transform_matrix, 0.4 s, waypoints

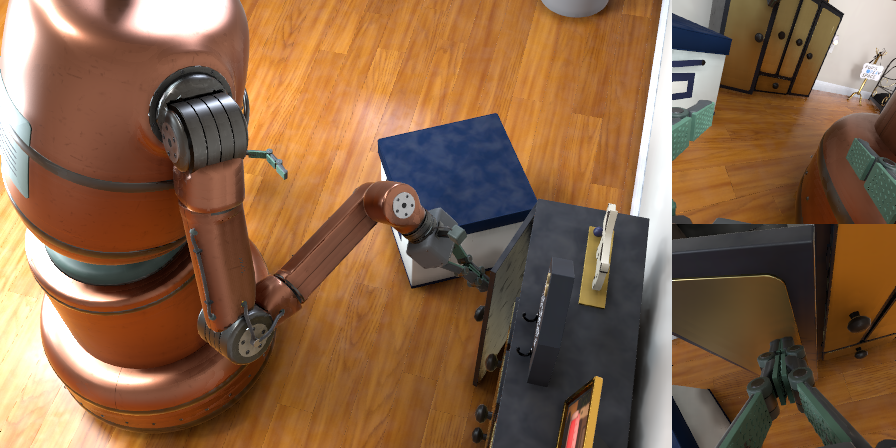R 566 -430 388, 47 -47 -74, -71 -70 -1, 0. L 326 119 205, 20 -98 -7, -98 -20 7, 138. Camera -20 -1121 1877, 22 53 -82, 88 -47 -6
right matrix: 0.521 -0.709 0.474 0.566 -0.532 -0.705 -0.470 -0.430 0.667 -0.007 -0.745 0.388; gripper: 0.000
left matrix: 0.087 -0.976 0.200 0.326 -0.053 -0.205 -0.977 0.119 0.995 0.074 -0.070 0.205; gripper: 0.138

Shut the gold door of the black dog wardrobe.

right matrix: 0.540 -0.684 0.490 0.587 -0.513 -0.729 -0.453 -0.475 0.667 -0.007 -0.745 0.389
left matrix: 0.087 -0.976 0.200 0.326 -0.054 -0.205 -0.977 0.119 0.995 0.074 -0.070 0.205
